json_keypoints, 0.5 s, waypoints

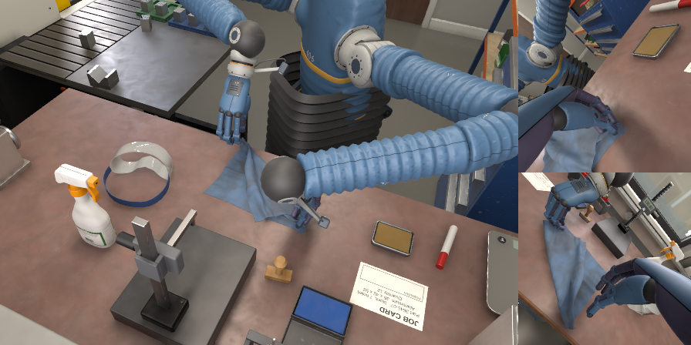R 514 358 93, -3 -4 -100, 65 76 -5, 32, tips 15 18 144, 23 65 142, 6 65 142, -11 65 138. L 453 622 16, 4 2 -100, 84 55 4, 0, tips 14 -36 144, 22 -50 141, 6 -51 141, -11 -49 138. Camera 783 1090 769, -28 -63 -73, -93 37 4
{"right": {"points": [518.3, 362.1, 213.1, 497.6, 338.2, 94.5, 531.3, 377.5, 92.0], "thumb": [14.8, 18.0, 144.4], "index": [22.8, 64.9, 141.8], "middle": [6.0, 64.9, 141.7], "ring": [-10.7, 64.9, 137.8]}, "left": {"points": [448.8, 619.6, 136.2, 461.4, 627.7, 16.7, 444.7, 616.8, 15.9], "thumb": [14.2, -35.8, 144.2], "index": [22.1, -50.2, 140.8], "middle": [5.6, -51.1, 140.5], "ring": [-10.6, -48.9, 137.6]}}

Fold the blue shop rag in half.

{"right": {"points": [591.7, 424.0, 186.7, 568.1, 403.0, 68.0, 607.4, 437.6, 65.7], "thumb": [14.9, 17.7, 144.5], "index": [22.6, 65.3, 141.5], "middle": [6.1, 65.0, 141.6], "ring": [-10.7, 64.9, 137.7]}, "left": {"points": [449.3, 619.7, 132.7, 461.5, 627.5, 13.1, 444.7, 616.5, 12.4], "thumb": [16.3, -49.8, 142.2], "index": [21.3, -42.7, 138.2], "middle": [5.9, -46.3, 139.9], "ring": [-10.6, -45.7, 137.6]}}
